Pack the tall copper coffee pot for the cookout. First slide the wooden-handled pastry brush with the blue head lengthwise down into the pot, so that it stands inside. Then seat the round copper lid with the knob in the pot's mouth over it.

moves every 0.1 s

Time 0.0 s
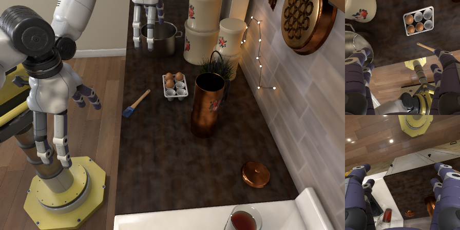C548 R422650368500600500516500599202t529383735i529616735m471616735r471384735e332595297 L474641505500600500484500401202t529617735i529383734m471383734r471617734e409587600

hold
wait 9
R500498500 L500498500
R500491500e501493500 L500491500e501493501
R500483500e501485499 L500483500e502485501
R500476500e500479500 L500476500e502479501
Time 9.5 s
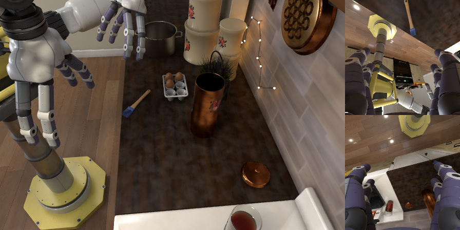C548 R422625368500600500516500599202t529383735i529616735m471616735r471384735e333572297 L443639471470587461563488423202t529617735i529383734m471383734r471617734e452629601

L493498492502499500500e505490491
L493498493502499500500e504491493
L494497494502499499500e504491493
L494498494502499499500e503491494
L494499494502499499500e502490495
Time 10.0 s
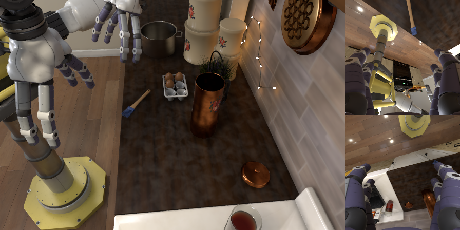C548 R422625368500600500516500599202t529383735i529616735m471616735r471384735e333572297 L439638467472590466565491424202t529617735i529383734m471383734r471617734e454623597

L495499495502499499500e502491495
L495499496502499500500e502492495
L495499497502499500500e501492496
L496499497e500491496
L496499497501500499500
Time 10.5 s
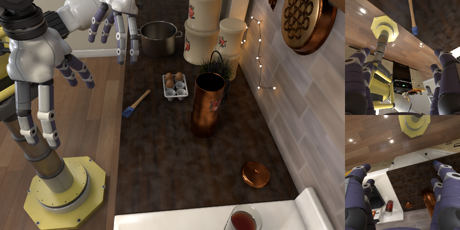C548 R422625368500600500516500599202t529383735i529616735m471616735r471384735e333572297 L437637465473591469566494425202t529617735i529383734m471383734r471617734e455618594

L497499498501499499500
L498499498501499499500
L498499498501499500500
hold
L499500499501500500500e499494499
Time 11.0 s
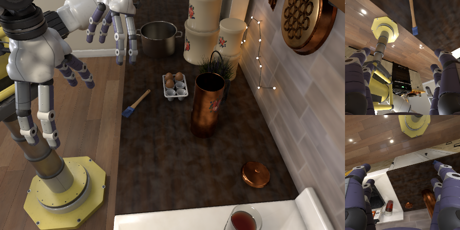C548 R422625368500600500516500599202t529383735i529616735m471616735r471384735e333572297 L436637464475592470567494426202t529617735i529383734m471383734r471617734e456617593

L499500499
hold
L499500500
hold
hold
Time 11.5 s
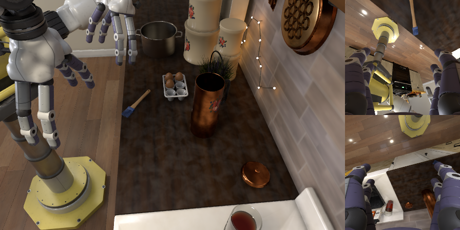C548 R422625368500600500516500599202t529383735i529616735m471616735r471384735e333572297 L435637464475592471567495426202t529617735i529383734m471383734r471617734e456615592

hold
L503501500t500488500i500512500m500512500r500488500
L507502500
L512505500501499500500t500489500i500511500m500511500r500489500
L515509500502499499500t500494500i500511500m500511500r500489500
L514512500502499499500t500495500i500511500m500511500r500489500
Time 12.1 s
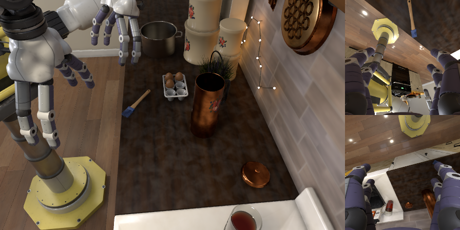C548 R422625368500600500516500599202t529383735i529616735m471616735r471384735e333572297 L440639464475593472567496426179t529603735i529398735m471398735r471602735e456616592

L513514500502498498500t500495500i500511500m500511500r500489500
L513516500503497497500t500493500i500511500m500511500r500489500
L512517500504496497500t500492500i500511500m500511500r500489500
L510517500505496497500t500492500i500511500m500511500r500489500
L510517500505496497500t500492500i500511500m500511500r500489500
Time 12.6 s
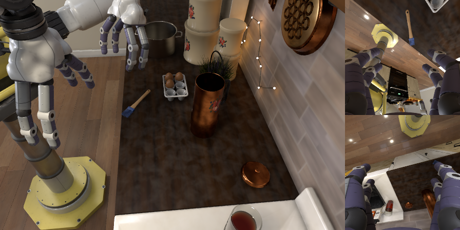C548 R422625368500600500516500599202t529383735i529616735m471616735r471384735e333572297 L447648464479595477571498430150t529592735i529416735m471416735r471584735e458618591

L509517500504496497500t500492500i500511500m500511500r500489500
L509518501504496497500t500491500i500512500m500512500r500489500
L508519501505496497500t500491500i500512500m500512500r500488500e501497498
L508518500504497497500t500490500i500512500m500512500r500488500e501497497
L508518500504497496500t500490500i500512500m500512500r500488500
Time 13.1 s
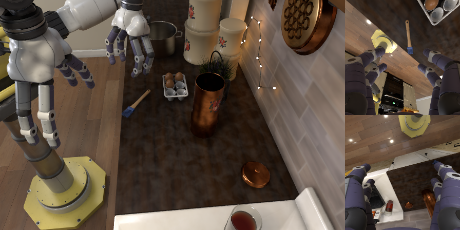C548 R422625368500600500516500599202t529383735i529616735m471616735r471384735e333572297 L452658464485597483576501435119t529578735i529433735m471433735r471567735e459617589

L507519500504496497500t500490500i500512500m500512500r500488500
L506519500504496497500t500491500i500512500m500512500r500488500
L506519500504496497500t500489499i500512497m500512497r500488498
L506518500504496496500t500488500i500512490m500512490r500488491
L506519500504497496500t500488499i500512484m500512484r500488484
